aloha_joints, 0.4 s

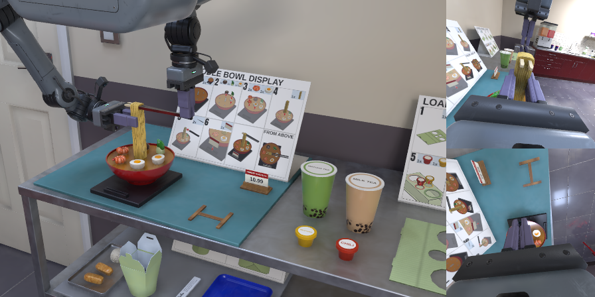R joints 83 -6 -112 92 -71 -8 96, 340 74 1118, 1 -3 -100, -100 -4 -1, 6. L joints 31 54 -95 67 21 75 -133, 341 241 1063, 3 -100 1, -100 -3 0, 24. Torso joints 718. Base. Camera -658 -633 1556, 78 47 -40, 52 -86 1
[0.541, 0.942, -1.664, 1.176, 0.361, 1.315, -2.327, 0.26, 1.443, -0.104, -1.948, 1.610, -1.239, -0.144, 1.681, 0.06, 0.718, 0.000, 0.000, 0.000]

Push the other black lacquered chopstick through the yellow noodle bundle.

[0.545, 0.943, -1.671, 1.180, 0.360, 1.309, -2.330, 0.00, 1.443, -0.104, -1.948, 1.611, -1.239, -0.144, 1.681, 0.22, 0.718, 0.000, 0.000, 0.000]
